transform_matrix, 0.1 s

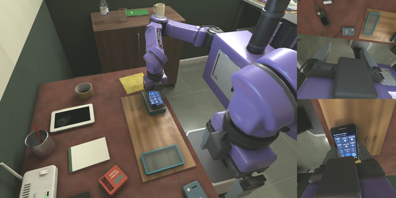R 410 -76 73, -2 0 -100, 100 8 -2, 67. L 401 371 300, 0 0 -100, 0 -100 0, 94. Base. Camera 577 484 643, -17 -69 -71, -97 23 1
right matrix: -0.083 0.996 -0.024 0.410 0.997 0.083 -0.002 -0.076 0.000 -0.024 -1.000 0.073; gripper: 0.067
left matrix: 1.000 0.000 0.000 0.401 0.000 -1.000 -0.001 0.371 0.000 0.001 -1.000 0.300; gripper: 0.094
base: 0.000 0.000 0.000

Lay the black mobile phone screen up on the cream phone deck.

right matrix: -0.082 0.996 -0.024 0.412 0.997 0.082 -0.002 -0.095 0.000 -0.024 -1.000 0.058; gripper: 0.055
left matrix: 1.000 0.000 0.000 0.401 0.000 -1.000 0.000 0.371 0.000 0.000 -1.000 0.301
